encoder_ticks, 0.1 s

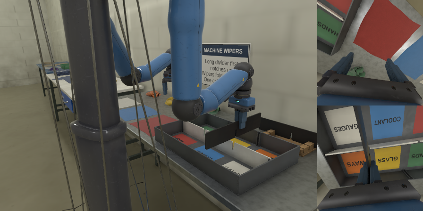R joints 15 -8 118 0 -109 5, 369 -294 143, 1 0 -100, 34 94 0, 9. L joints -7 22 87 0 -110 7, 561 159 186, 0 0 -100, 0 100 0, 94. Torso joints 816. Base. Camera -548 -556 512, 77 57 -29, 58 -81 -5
2220,1956,3386,2046,807,2103,9,1972,2303,3040,2048,801,2124,94,816,0,0,2048

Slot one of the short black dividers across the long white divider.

2220,1943,3382,2052,821,2133,0,1972,2303,3038,2048,802,2124,94,816,0,0,2048
